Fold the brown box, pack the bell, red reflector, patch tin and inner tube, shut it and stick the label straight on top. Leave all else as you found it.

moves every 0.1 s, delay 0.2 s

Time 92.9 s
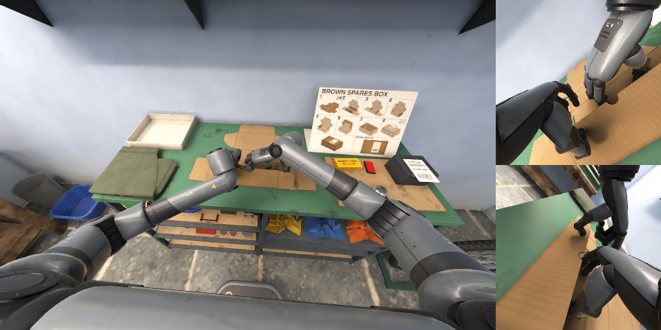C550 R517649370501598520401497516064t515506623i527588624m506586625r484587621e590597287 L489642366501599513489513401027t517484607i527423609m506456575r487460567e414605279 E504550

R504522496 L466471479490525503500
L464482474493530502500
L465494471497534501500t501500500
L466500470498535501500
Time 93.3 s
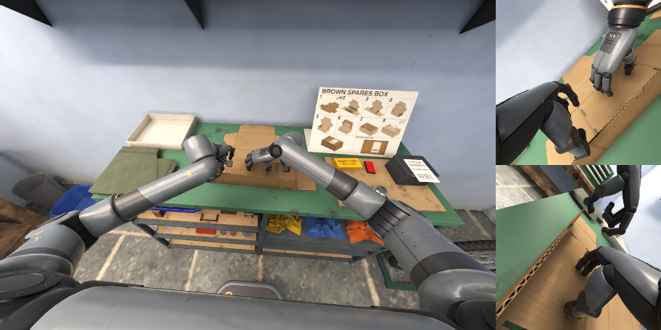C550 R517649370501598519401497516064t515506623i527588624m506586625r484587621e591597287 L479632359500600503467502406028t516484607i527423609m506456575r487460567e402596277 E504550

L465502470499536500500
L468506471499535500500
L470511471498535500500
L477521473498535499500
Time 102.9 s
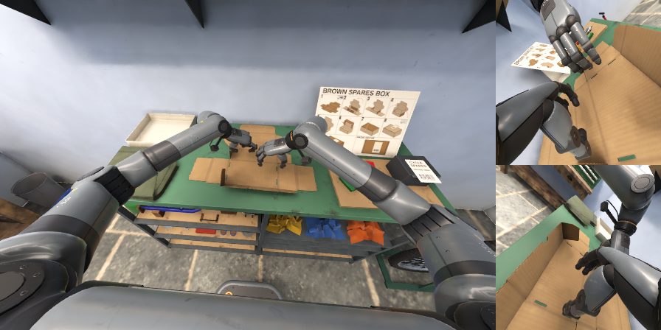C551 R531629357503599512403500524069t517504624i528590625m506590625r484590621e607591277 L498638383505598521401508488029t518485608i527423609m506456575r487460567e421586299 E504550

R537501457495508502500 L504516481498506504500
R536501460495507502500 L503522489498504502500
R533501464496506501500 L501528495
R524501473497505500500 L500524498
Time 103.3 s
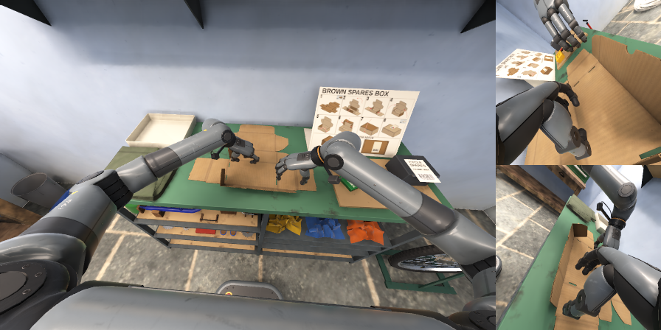C551 R547629338501600505407499536069t517504624i528590625m506590625r484590621e622588257 L500644373500598518400500499029t518485608i527423609m506456575r487460567e420588298 E504550

R515501483497503500500 L500515500
R507501493 L499507501
hold
R500501501
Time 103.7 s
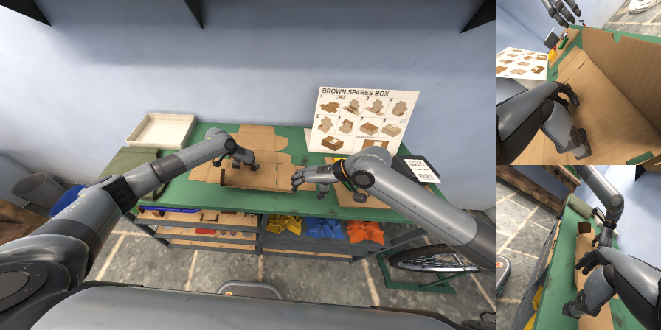C551 R559629326500600501410500543069t517504624i528590625m506590625r484590621e629581242 L501653371500598518400500501028t518485608i527423609m506456575r487460567e423591298 E504550

hold
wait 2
L498504501
L498507501
L498510500
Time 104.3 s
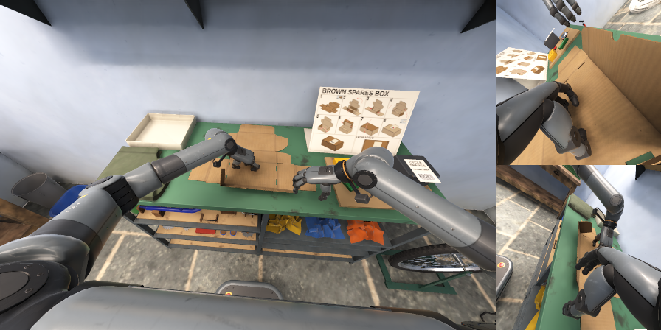C551 R559629326501600500410500543069t517504624i528590625m506590625r484590621e629581242 L501653371501598517400500501028t518485608i527423608m506456575r487460567e423591297 E504550

L498512500
L498514501i500499502
L498515501i500499503
L498516500
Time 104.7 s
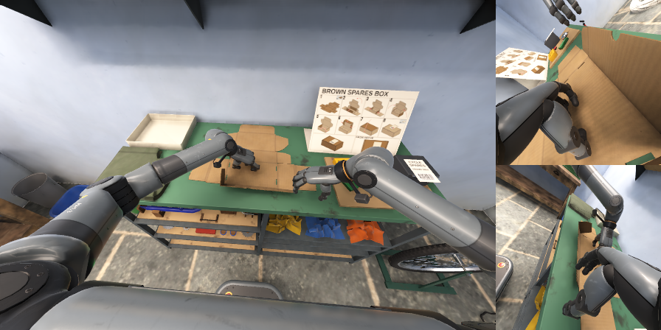C551 R559629326501600500410500543069t517504624i528590625m506590625r484590621e629581243 L501654372501598518400501501028t517484608i527423608m506456575r487460567e423592298 E504550

hold
Li500499504
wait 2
Rt500499500i500501500m500499500 Li500498504
Rt500496500i500505501m500487497r501493499
Rt500490500i501509501m500467482r502472491 Li500497504
Rt500486499i501509500m500461464r503454468 Li500497505
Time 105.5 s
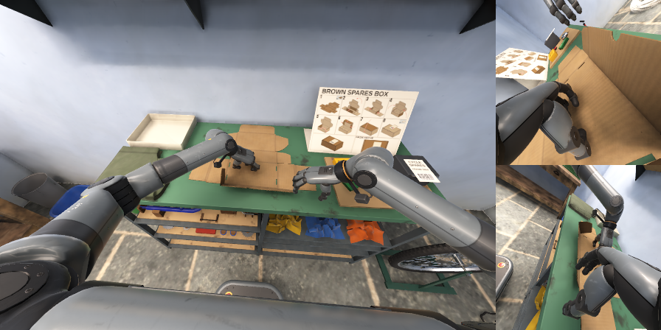C550 R559629326501600500410500543070t517504624i528591625m506589625r484590621e629581243 L501654372501598518400501501028t517485608i527424608m506456575r487460567e424592298 E504550

Rt500488498i501509498m500470460r503461454 Lt500499501i500496505
Rm500487473r501482460
Rr500496478
Rm500499494 Li500495505
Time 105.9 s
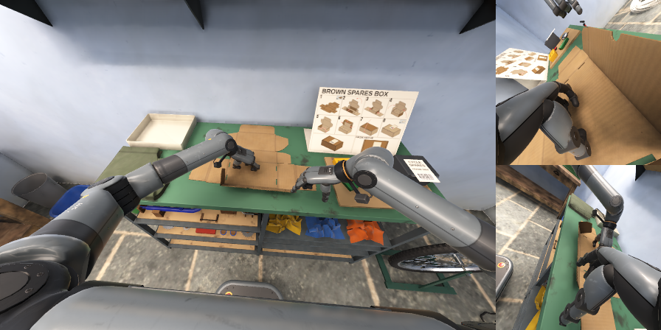C550 R559629326501600500410500543069t517489622i529603624m506546585r487541582e629581243 L501654372502598518400501501027t517484608i527425608m506456575r487460567e424592298 E504550

Ri500501500m500500496r500500496 Li500494505
Rm500500497r500500498 L497518501
R500503502t500502501i499494502
R500512497500496500500t501507502i499488502 Li500493505
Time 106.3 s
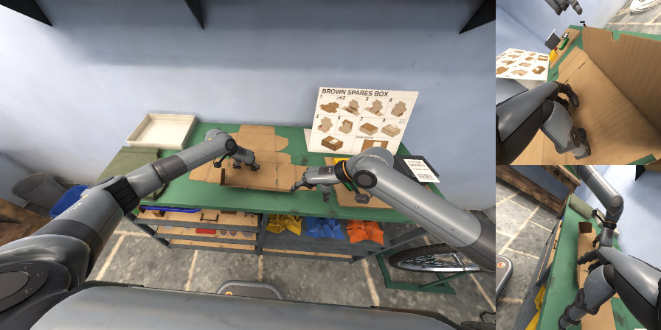C550 R559629326501600500410500543071t516487622i529605624m506544576r487540568e629581243 L501654372502598518400502501027t517484608i527425608m506456575r487460567e424592298 E504550

R499522491499492501500t500511502
R499528489499490501500t500511501i499490498 Lt500501500
R499530492500490500500t500511498i499491494 Li500492505
R500531503500493500500t500510493i499490489 Lt500501501
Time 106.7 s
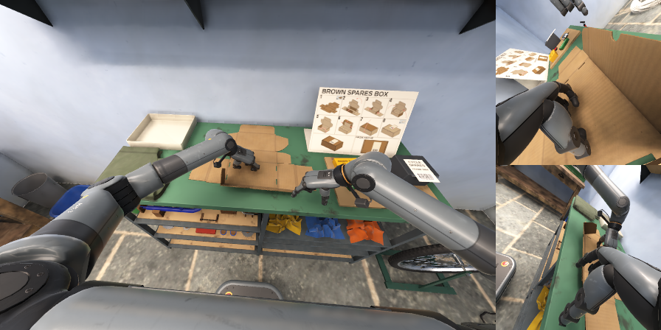C550 R559635322500600500407500536056t517496624i528594626m506544575r487540567e628583241 L501654373502598518400502501027t517484608i527424608m506456575r487460567e424592299 E504550

R501531514t500511487i499489486
R502523525499499500500t500510486i500497493 Li501491506
R501515531t500503494i500497495
R500508532t500503496 Li501490506
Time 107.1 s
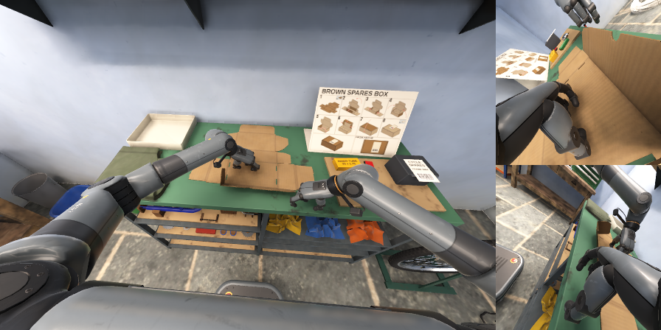C550 R559646323500600501404500527037t517509617i527580614m506544575r487540567e626587243 L501654373502598518400502501027t517484607i527424608m506456575r487460567e424592299 E504550

R498504532t500502501i500496498m500500499r500500499
R495502533t500508499i499492497m500500497r500500497
R492502533t501512497i499488496r500500497 Li501489506
R488502531t500499498i500502500m500500501r500500502 Lt500501501
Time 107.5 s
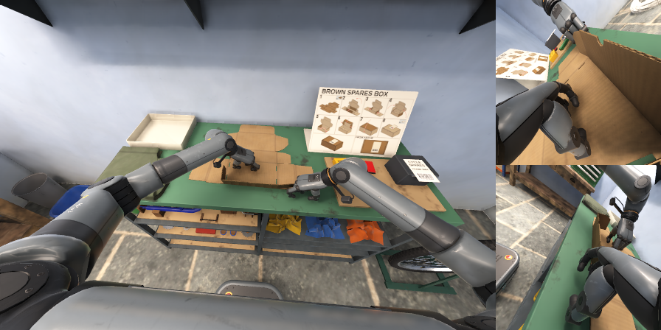C550 R559650335500600500404500527029t517515609i527577609m506544575r487540566e621592253 L501654373502598518400502501027t517484608i527425608m506456575r487460567e424592299 E504550

R484502529r500500503 Li501488506
R480501525m500500503r500500503
R476500521i501505501m500500501r500501501
R474500514i500505501 Li501487506
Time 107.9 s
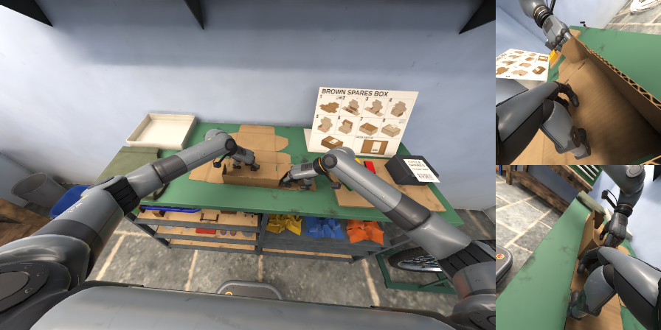C550 R553650348500600500404500527025t517517608i526573608m506544575r487540566e613595267 L501654373502598518400502501027t517484608i527424608m506456575r487460567e424592299 E504550

R474500506
R474501498i500502500 Lt500502501
R474502494
R478502491
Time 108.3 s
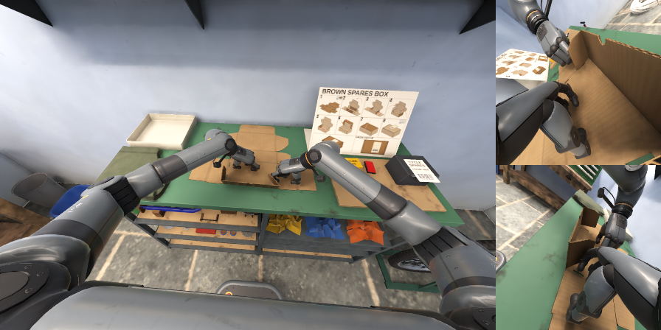C550 R543649352500600500404500527029t517516608i527578610m506544575r487540567e609597271 L501654372502598518400502501027t517483608i527424608m506456575r487460567e424592298 E504550

R485502490 Lt500503501i501487506
R493502494
hold
Ri500501500
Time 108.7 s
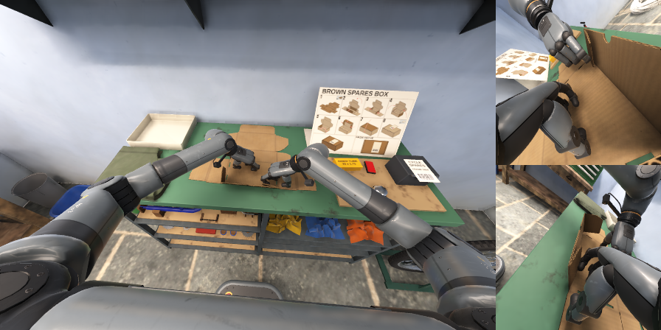C550 R534649348500600500404500527029t517516608i527578609m506544575r487541567e607599270 L501654372503598518400502501027t517483608i527424608m506456575r487460567e424592299 E504550

Ri500499500
R501502504 Lt500504501
R509498511
R519491520 Li501486505
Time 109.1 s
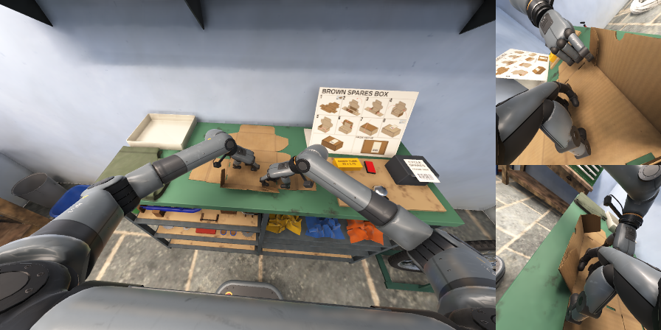C550 R533649347500600500404500527028t517516608i527578609m506544575r487541567e607599270 L501654372502598518400502501027t517483608i527424608m506456575r487460567e424592299 E504550

R527483522
R531478521
R535481522500500500500 Lt500504501
R537486526501501500500
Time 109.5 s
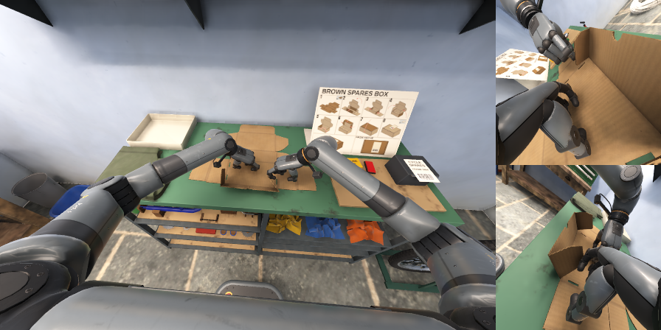C550 R544642354500600500404500527028t517516608i527577609m506544575r487541567e610594273 L501654373502598518400502501027t517484608i527424608m506456575r487460567e424592299 E504550

R526497531503503501500
R513506536506505501500 Lt500505500
R504513543509506502500
R501515550511508502500
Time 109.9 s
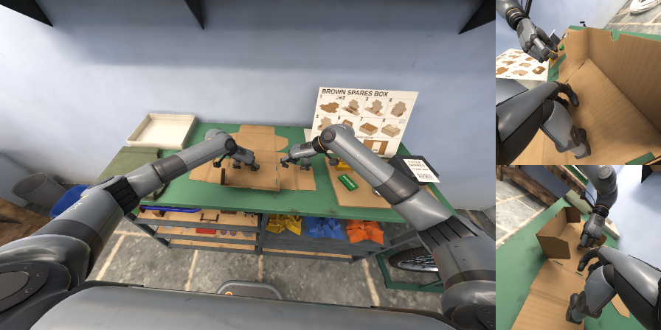C550 R555638366499600505405497531028t517516608i527577609m506544575r487541567e609592276 L501654373502598518400502501027t517484608i527424608m506456575r487460567e424592299 E504550

R501517549511508502500 Li501486505
R500517543511507502500
R499519529508505501500
R497520516
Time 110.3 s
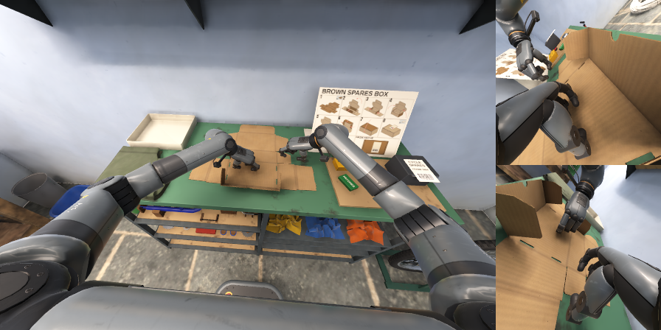C550 R555643383496598519409489539028t517516608i527577609m506544575r487541567e602593282 L501654373502598518400502501028t517484608i527423609m506456575r487460567e424592299 E504550

R496521508501501500500
R497519505
R498514503
R499508503 Lt501505500i501485505
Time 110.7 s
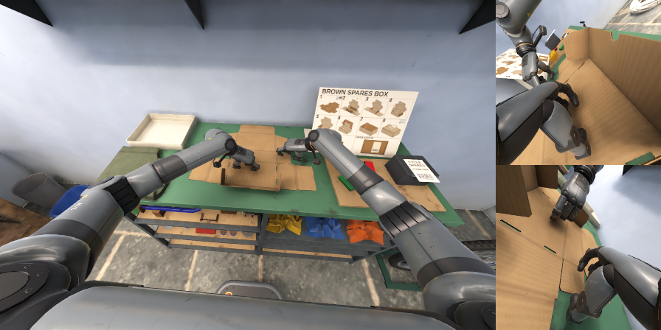C550 R554651389497597524410486542028t517516608i527577609m506544575r487541567e596596285 L501654373502598518400502501028t517484608i527423609m506456575r487460567e424592299 E504550

R500505503
hold
hold
hold
hold
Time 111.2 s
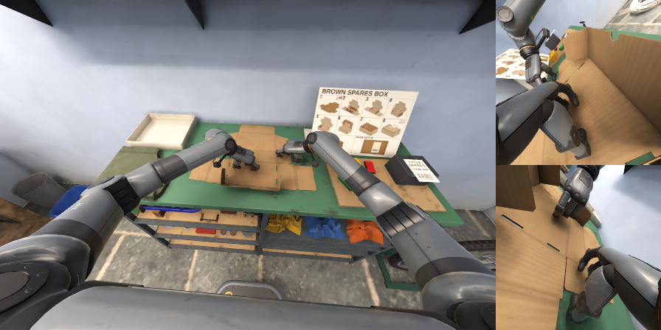C550 R553653389497597525410486542028t517516608i527577609m506544575r487541567e595596285 L501654373502598518400502501028t517484608i527423609m506456575r487460567e424592299 E504550

R501505505
R501506506 Lt500505499
hold
R501506504
R501506504500500501500 Lt501504499
hold
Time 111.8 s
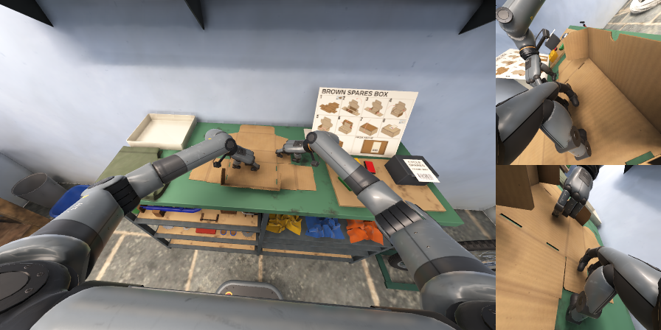C550 R554653390497597525410486542028t518516607i527577609m506544575r487541567e595596286 L501654373502598518400502501029t517486608i527423609m506456575r487460567e424592299 E504550

hold
R498505504 Lt501503499
R494504505
R492504505 Lt501502499
R494504504
R495504504
